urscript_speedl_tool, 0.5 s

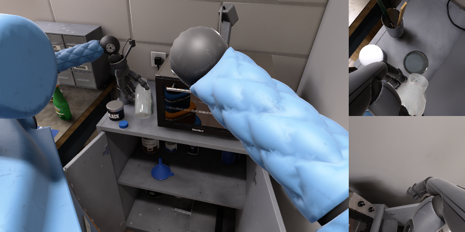R 135 270 397, 3 66 75, 88 34 -33, 96, tips 17 -13 122, 29 106 124, 6 107 125, -18 107 121. L -133 512 853, 74 60 -31, 47 -79 -41, 55, tips 17 -7 124, 26 -77 125, 6 -79 125, -15 -75 121. Camera 1574, 0 60 80, 100 0 0

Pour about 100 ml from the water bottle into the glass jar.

speedl(in_tool([0.000, 0.000, 0.000, 0.00, 0.00, 0.00]), a=5) # right
rq_move(0) # right
set_thumb([0.000, 0.000, 0.000]) # right
set_index([0.000, 0.000, 0.000]) # right
set_middle([0.000, 0.000, 0.000]) # right
set_ring([0.000, 0.000, 0.000]) # right
speedl(in_tool([-0.001, -0.002, 0.001, 0.01, 0.00, 0.00]), a=5) # left
rq_move(148) # left
set_thumb([0.000, 0.000, 0.000]) # left
set_index([0.000, 0.000, 0.000]) # left
set_middle([0.000, 0.000, 0.000]) # left
set_ring([0.000, 0.000, 0.000]) # left
